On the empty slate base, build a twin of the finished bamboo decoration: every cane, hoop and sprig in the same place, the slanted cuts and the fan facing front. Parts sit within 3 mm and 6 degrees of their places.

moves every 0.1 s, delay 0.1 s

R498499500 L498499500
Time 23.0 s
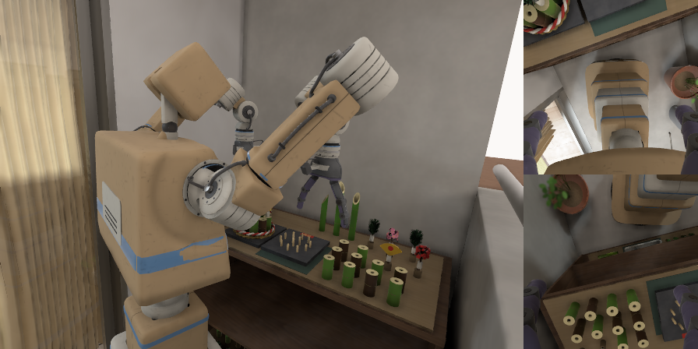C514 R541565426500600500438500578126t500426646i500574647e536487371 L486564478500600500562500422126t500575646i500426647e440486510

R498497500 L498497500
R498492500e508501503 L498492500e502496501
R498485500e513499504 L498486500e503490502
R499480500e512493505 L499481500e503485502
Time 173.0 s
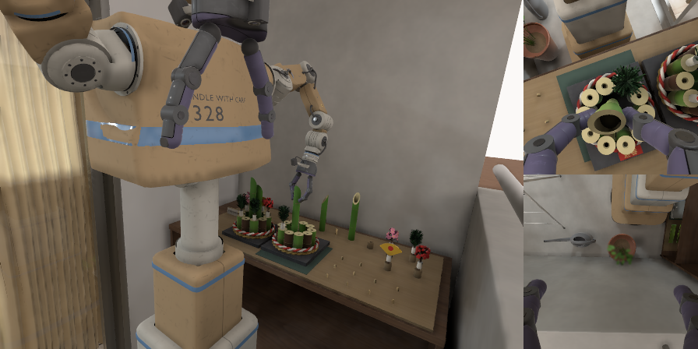C514 R491507331500600500559500581126t500426646i500574647e439436316 L537584514473594478439501580020t500518645i500481646e536469547

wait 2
Lt500485494i500524490
Lt500495498i500509497
Lt500501500i500499500
Lt500503500i500497500
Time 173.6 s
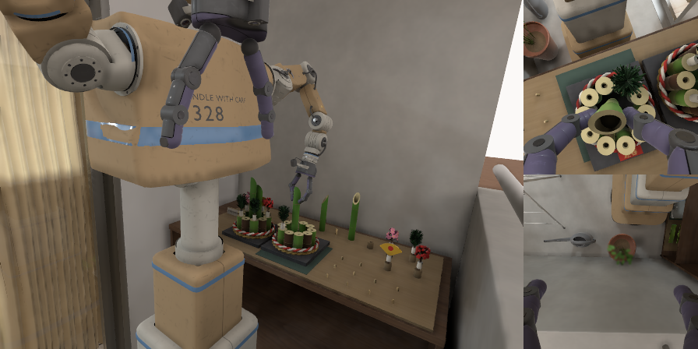C514 R490507331500600500559500581126t500426646i500574647e439436316 L537585514473594478439501580022t500519646i500480646e536470547

Lt500504500i500495500
Lt500515500i500486500
Lt500513500i500488500
Lt500508500i500492500
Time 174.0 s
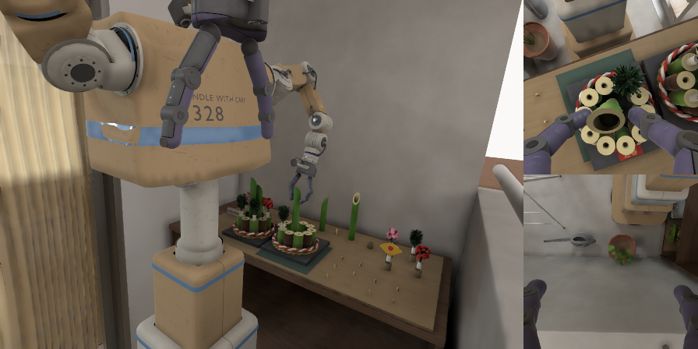C514 R490507331500600500559500581126t500426646i500574647e439436316 L537585514473594478439501580042t500530646i500471647e536470547

hold
hold
L499497500
L502488502
L505478505
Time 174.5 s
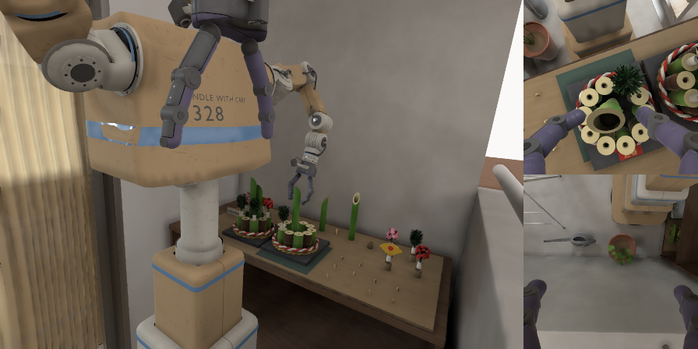C514 R490507331500600500559500581126t500426646i500574647e439436316 L537584514473594478439502580051t500534646i500466646e536469547

L507470507
L509467510501500499500
L514478518504501496500
L518493527507501492500
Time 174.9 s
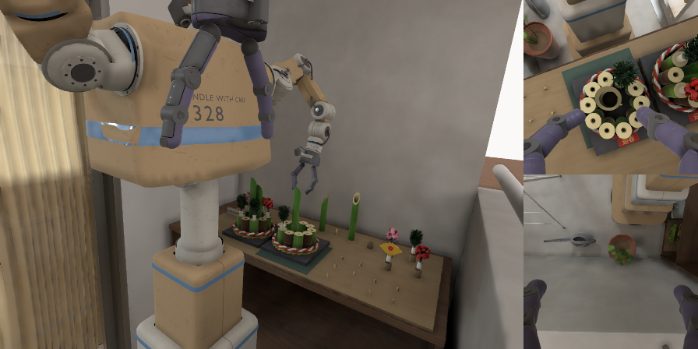C514 R490507331500600500559500581126t500426646i500574647e439436316 L541573517474594479439501580051t500534646i500466646e530461548

L522507535510502488500
L523515538511502486500
L523517539511502485500
L522517538511502485500
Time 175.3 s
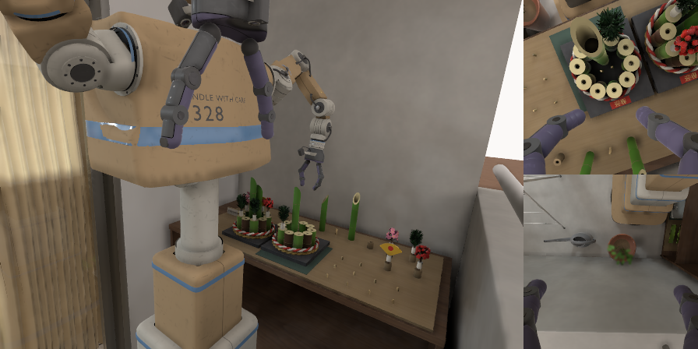C514 R491507331500600500559500581126t500426646i500574647e439436316 L552575531489599491442501581051t500534646i500466646e529460548

L523518539512503485500
L523519539512503485500
L522518538511502485500e502516504
L520516535510502485500e502517504
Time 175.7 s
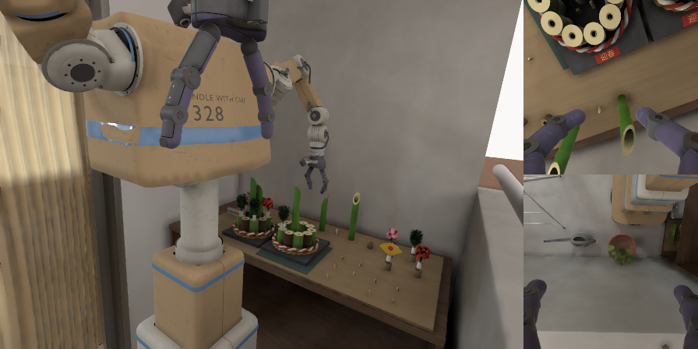C514 R490507331500600500559500581126t500426646i500574647e439436316 L564585550513599508445500584051t500534646i500466646e530466549

L515512527509502488500e504514502
L510508519506501492500
L505503510503500495500
hold
